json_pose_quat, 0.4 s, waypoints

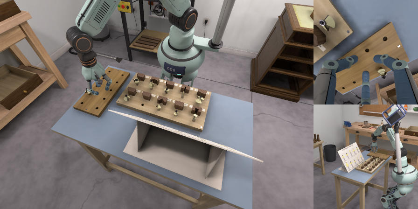R 459 -257 67, -1 0 -100, 42 -91 0, 40, tips 0 -28 147, 25 14 147, -24 14 146. Base. Camera 845 191 612, -57 -23 -79, -36 93 -1
{"arm": {"position": [0.459, -0.257, 0.067], "rotation": [0.001, 0.977, 0.213, -0.003], "gripper": 0.040, "thumb": [0.000, -0.028, 0.147], "index": [0.025, 0.014, 0.147], "middle": [-0.024, 0.014, 0.146]}, "base": [0.000, 0.000, 0.000]}

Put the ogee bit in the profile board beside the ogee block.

{"arm": {"position": [0.465, -0.340, 0.063], "rotation": [0.003, 0.982, 0.190, 0.000], "gripper": 0.041, "middle": [-0.025, 0.014, 0.147]}}
